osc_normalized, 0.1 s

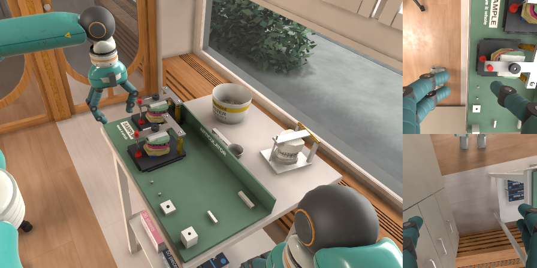R 436 -55 1081, 0 0 -100, 0 100 0, 126, tips 0 -75 146, 12 74 147, -12 74 147. L 318 513 1074, 5 0 -100, 99 13 5, 55, tips 0 37 146, 12 -36 147, -12 -35 147. Camera 238 -143 1553, 35 68 -65, 91 -40 7

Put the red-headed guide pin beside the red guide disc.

done
